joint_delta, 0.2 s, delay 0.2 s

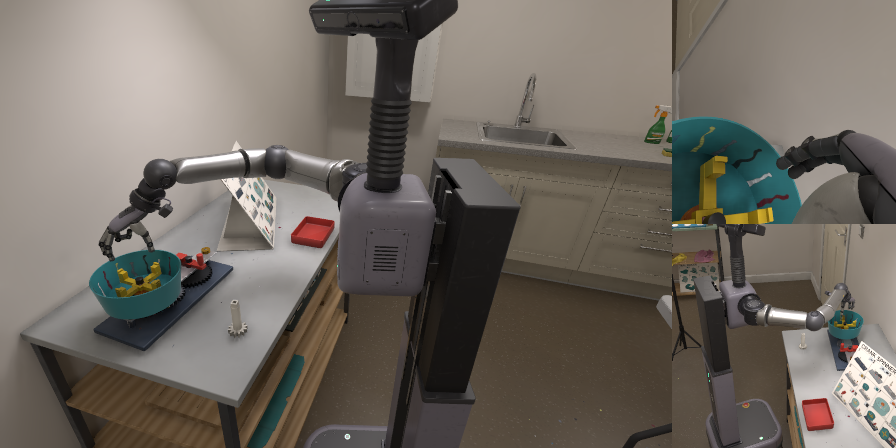R joints 89 43 95 85 -103 -59 19, 614 -103 206, 0 0 -100, 90 43 0, 71, tips 13 -3 104, 20 79 105, 5 82 105, -9 33 55. Torso joints 792. Base. Camera 136 623 688, 0 -88 -47, -100 -1 3

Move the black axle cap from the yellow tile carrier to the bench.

R458501522503470509502465t500520500i500483500m500481500r500500500 B500500500
